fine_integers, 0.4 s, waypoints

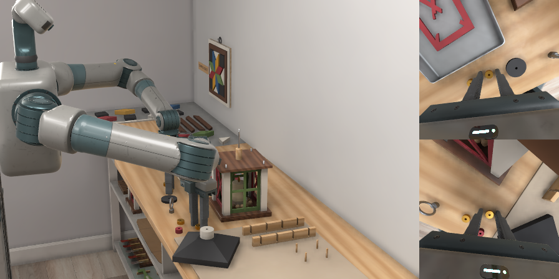R 539 -120 14, 0 0 -100, 40 -91 0, 37. L 510 197 14, 0 0 -100, -33 -94 0, 37. Base. Camera 89 -1940 918, 25 92 -31, 97 -26 -1
53906,-12039,1368,-30717,-6479,-51,3727,51039,19745,1413,30959,-5336,-30,3749,0,0,0

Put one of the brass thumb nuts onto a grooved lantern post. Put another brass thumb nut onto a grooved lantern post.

53883,-12081,1278,-30719,-6477,-45,27,51015,19705,1417,30959,-5339,-27,49,-19,3,1
